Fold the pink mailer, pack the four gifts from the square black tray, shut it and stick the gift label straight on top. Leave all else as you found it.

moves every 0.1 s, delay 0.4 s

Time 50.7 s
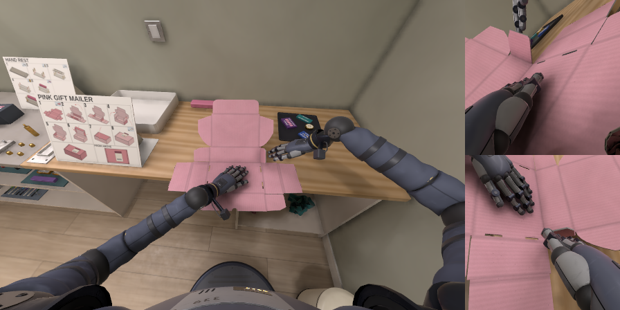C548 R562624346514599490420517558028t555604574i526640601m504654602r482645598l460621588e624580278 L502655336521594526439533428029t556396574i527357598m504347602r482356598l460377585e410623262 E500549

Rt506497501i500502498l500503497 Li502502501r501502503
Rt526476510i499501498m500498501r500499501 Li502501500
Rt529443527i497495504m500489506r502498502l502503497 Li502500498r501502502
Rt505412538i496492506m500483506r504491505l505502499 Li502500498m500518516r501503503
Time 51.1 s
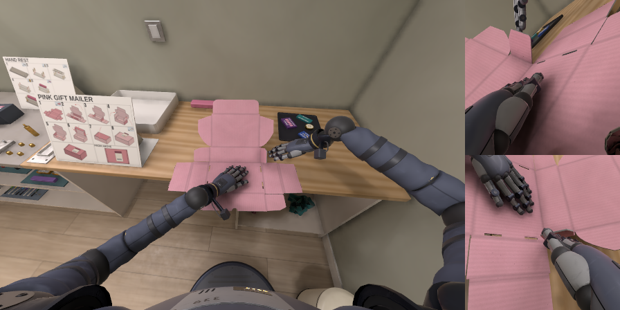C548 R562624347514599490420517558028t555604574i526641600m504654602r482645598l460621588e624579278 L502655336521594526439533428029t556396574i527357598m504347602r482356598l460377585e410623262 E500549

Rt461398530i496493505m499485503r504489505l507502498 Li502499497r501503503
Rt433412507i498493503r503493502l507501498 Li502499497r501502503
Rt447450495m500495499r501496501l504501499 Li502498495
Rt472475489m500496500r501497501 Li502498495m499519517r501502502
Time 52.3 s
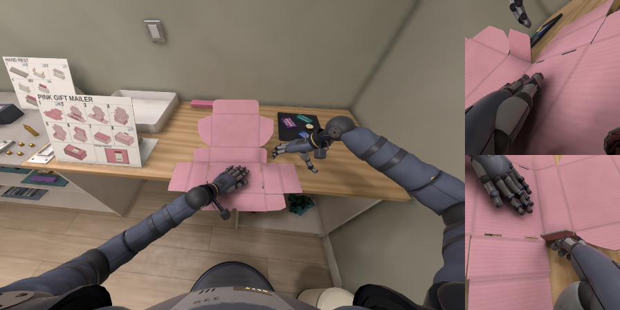C549 R562623346514599490420517558096t515470613i521623613m504622615r487623611l471619590e625578278 L502654336520595525438532428030t556396574i529354594m504348604r483357601l460377585e410623262 E500549

R473492499502488505500t500503502i500487505m500488503r500489503l500490507 L465478498497503502500m500504503r499497496
R466494500503485506500t500505503i500487502m500489501r500490501l500490506 L448477498497505502500m500490493
R463495500503484506500t500508505i500493501m500495500r500494500 L437479498498507502500m500484486r500499499
R464496500503485506500t500508504i500497500m500496500r500495500 L434481498498507501500m500486488
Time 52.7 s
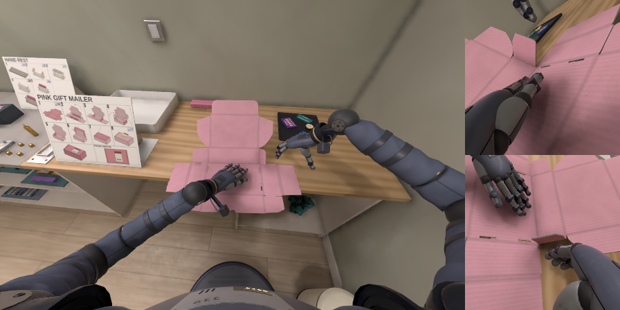C549 R559617346512599491417515554096t515479618i521609623m504607624r488609620l472607600e624577279 L498647334518596521437527427021t556396574i527355595m504364617r483358600l460377585e406620265 E500549

R466497499503486506500t500512503 L434482500498507501500m500492492
R469498500502487505500t500506502m500499500 L434483502498508502500m500496496
R471501501501488503500t500512503i500493501m500496500 L434484507497508502500m500499498
R471504501501489501500t500504500i500499500m500499500 L435484513497509503500
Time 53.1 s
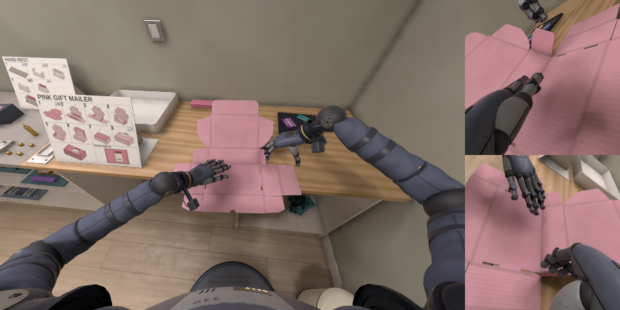C549 R544615346505600497406506534096t515487622i521597626m504598625r488599621l472598606e618581285 L473639333517597517430524433029t556396574i527354594m504350606r482355597l460377585e384602261 E500549

R470514502500490501500t500511501i500497500m500498500 L445485525496509505500
R469527503500489500500t500518501i499493501m500496500 L459486538494510509500
R473536503500490500500t500498499i500502499m500502500 L470490549491511515500
R479538503500493500500i500505499e481513506 L474492557488511521500
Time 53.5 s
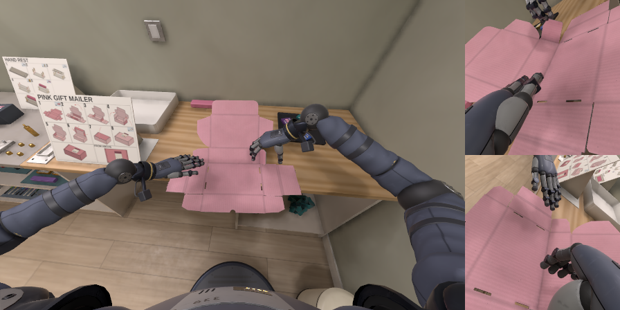C549 R531615347500600500401500517080t515498626i521593626m504594625r488597621l472597606e610584292 L445632336515598512422519441030t556396574i527354594m504347602r483355597l460377585e370579256 E500549

R487534502500496501500 L478494554488510522500
R495527500m500501500 L483495546491511519500
R500522499 L493509536495513513500
R500518499501500500500 L506528530498515507500
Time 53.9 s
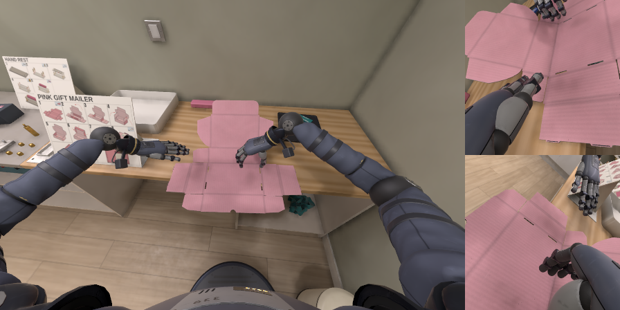C549 R519629348500600500400500503077t515502625i521594626m504595625r488597621l472597606e600590297 L429627355496600498412496453030t556396574i527354594m504347602r483355597l460377585e378582274 E500549

R500517500 L516536524499514503500
R500515501 L522529519500512502500
R502514500 L519517512501508501500
L510508506
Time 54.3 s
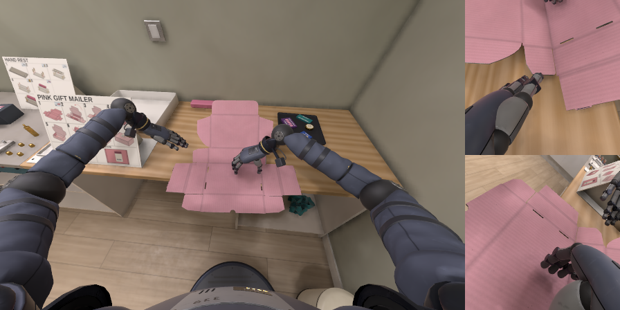C549 R517639348500600500400500501083t515498624i521596625m504596625r488597621l472597606e598594296 L425631372477597492407475472030t556396574i527354594m504347602r483355597l460377585e395580296 E500549

Rt499501500m498502501
Rm498503501
hold
Rt499502501m498504502
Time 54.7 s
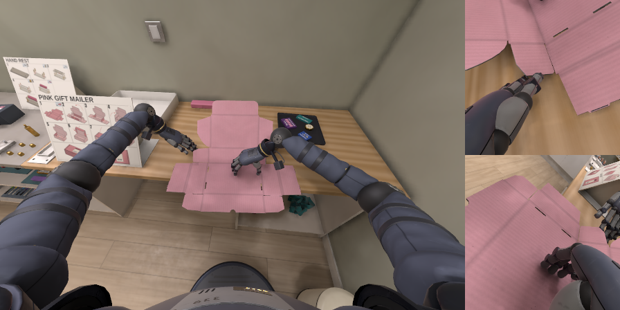C548 R517640349499600501400499501084t516497624i521596625m505595624r488597621l472597606e597595296 L432639378475597495405474483030t556396574i527354594m504347602r483355597l460377585e406582303 E500549

hold
Rm498504502 L500503504
Rm498505502
hold
hold
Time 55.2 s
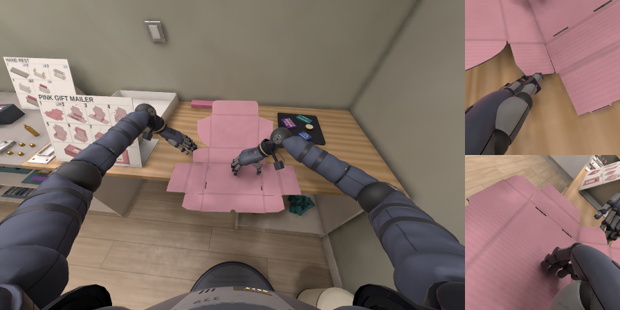C548 R517640349499600501400499501084t515497624i521596625m505594625r488597621l472597606e597595296 L432639378475597496405474483030t556396574i527354594m504347602r483355597l460377585e405582303 E500549

R503516500m497506501 L512499501500502500500
R502517501 L521497499500504500500
R503517501t499502500m497507501 L518494493e494499497
L509491486499501499500i500501501
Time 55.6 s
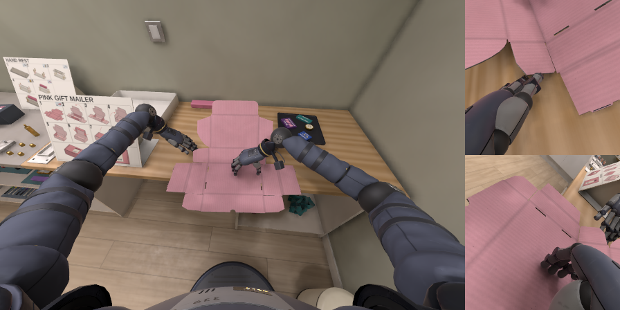C548 R517640349499600501400499501083t515497625i521596625m504595625r488597621l472597606e597595296 L432639378475597495405474483030t556396574i527354594m504347602r483355597l460377585e406582304 E500549

Rm497508501 L503489479500500497500i501501501
L503489474500500495500
Rm497508501 L505491474500500495500i501500500
Rm497509501 L510494477500499495500i501501500
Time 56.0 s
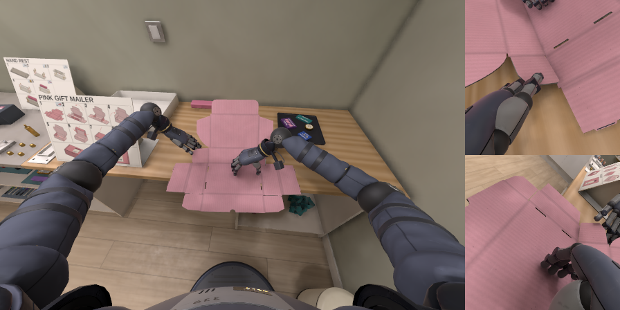C548 R517640349499600501400499501083t515497624i521596625m504594625r488597621l472597606e597595296 L438636374475597497404474486030t556396574i526355595m504347602r483355597l460377585e403582302 E500549

Rt499503500 L514497479500498494500i502501500
Rm497510501 L517499479500496493500
L520500479500492495500
L524502479500486497500
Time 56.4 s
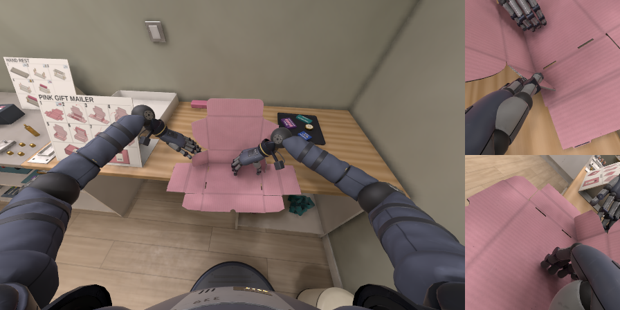C548 R517640349499600501400499501083t515497624i521596625m504594625r488597621l472597606e597595297 L441631363481598498403481485029t556396574i525357598m504347602r483355597l460377585e393584293 E500549

Rm497510501 L531503480500478498500i500499500m504498498
Rt498503501 L536503483500472498500m504495495
Rm497511501 L536505489500471499500i499500500m503495495e503508498
L534507494500473499500e510509505
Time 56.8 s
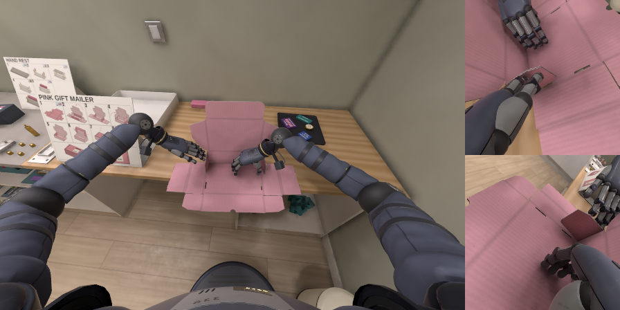C548 R517640349499600501400499501084t515497624i521596625m504595625r488597621l472597606e598595296 L449631353488599497405488472027t556396574i528357597m501351606r483355597l460377585e388587286 E500549

L534510498499475499500m501498497
L534512500499477500500
L527510502500482500500
L516506503500489500500m500499500
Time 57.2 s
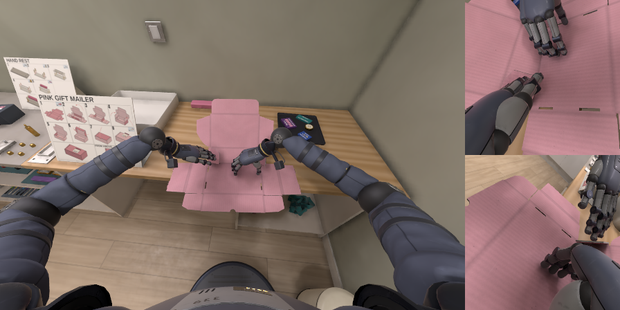C548 R517640349499600501400499501084t515498624i521596625m504596625r488597621l472597606e597595297 L464632346492599494424490436029t556396574i527357597m505346601r483355597l460377585e389590284 E500549

L493496502498501501500
L473485502497513502500m499501501
Rm498507500 L458480506497519502500m499500500
Rm499507501 L452481510497520502500m499501501
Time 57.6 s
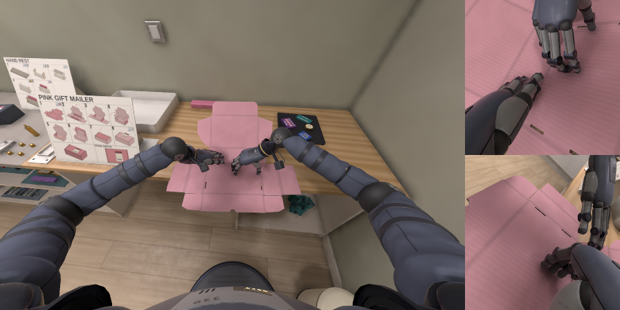C548 R517640349499600501400499501084t515498625i521596625m503598625r488597621l472597606e597595297 L475635345494599492444490418030t556396574i527357596m506345600r483355597l460377585e396596288 E500549

L450485517497518502500m499498497
Rm499506501 L455488520498515502500
L472494515499508501500m500498498
Lm500499498
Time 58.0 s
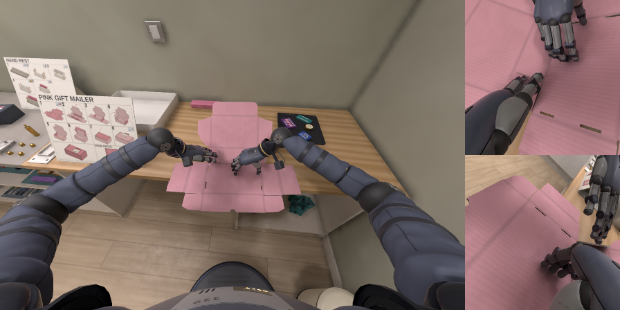C548 R517640349499600502400499501084t515498625i521596625m503598625r488597621l472597606e598595297 L460627346489599490427485434029t556396574i527357596m505346602r483355597l460377585e387588285 E500549

Lm500498498
Rm499506501 Lm500500499
Rm499505501 Lm500501500
Rt497502500 L500502503m500501501
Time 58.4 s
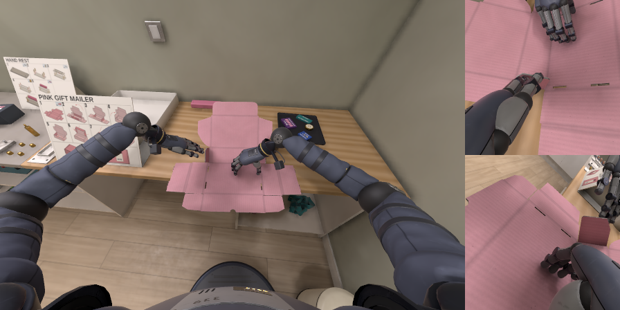C548 R517640349499600502400499501084t516497625i521596625m504597625r488597621l472597606e598595296 L447624351486599491418483445029t556396574i527357596m504346602r483355597l460377585e384583284 E500549

hold
L499503504
hold
Rm499505500 L500502503
Rm499504500
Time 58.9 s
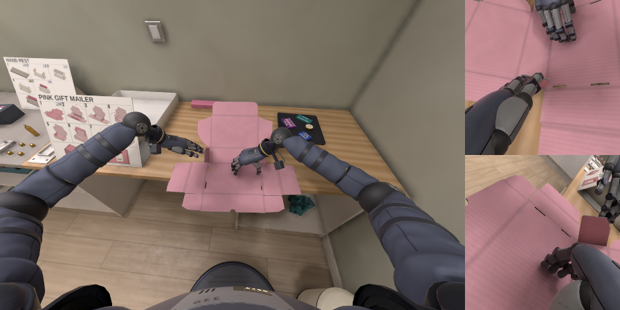C548 R517640349499600502400499502085t516497624i521596625m504597625r488597621l472597606e597595296 L447624351486599491419483444029t556396574i527357596m504347602r483355597l460377585e384583284 E500549

hold
Rm499504501 L494505489500503498500
Rt496503500 L481512466503509493500
L470517448505512488500
